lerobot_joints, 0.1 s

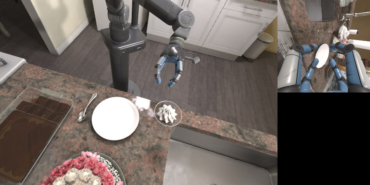R joints -137 -36 -109 98 85 -74 -31, 638 -70 1050, 58 -60 -55, -28 -78 56, 51, tips 0 -34 147, 34 0 146, 0 33 147, -33 0 147. Camera 884 -366 1493, -46 32 -83, 48 88 8
{"j1.pos": -137.1, "j2.pos": -36.1, "j3.pos": -109.1, "j4.pos": 97.8, "j5.pos": 84.9, "j6.pos": -74.0, "j7.pos": -31.1, "grip.pos": 34, "thumb_x.pos": 0.0, "thumb_y.pos": -34.0, "thumb_z.pos": 146.7, "index_x.pos": 33.7, "index_y.pos": 0.0, "index_z.pos": 146.3, "middle_x.pos": 0.0, "middle_y.pos": 33.4, "middle_z.pos": 146.6, "ring_x.pos": -33.4, "ring_y.pos": 0.0, "ring_z.pos": 146.6}

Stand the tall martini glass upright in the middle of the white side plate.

{"j1.pos": -139.2, "j2.pos": -38.3, "j3.pos": -113.1, "j4.pos": 100.2, "j5.pos": 75.6, "j6.pos": -70.8, "j7.pos": -29.0, "grip.pos": 34, "thumb_x.pos": 0.0, "thumb_y.pos": -34.2, "thumb_z.pos": 146.8, "index_x.pos": 33.5, "index_y.pos": 0.0, "index_z.pos": 146.4, "middle_x.pos": 0.0, "middle_y.pos": 33.8, "middle_z.pos": 146.7, "ring_x.pos": -33.8, "ring_y.pos": 0.0, "ring_z.pos": 146.8}
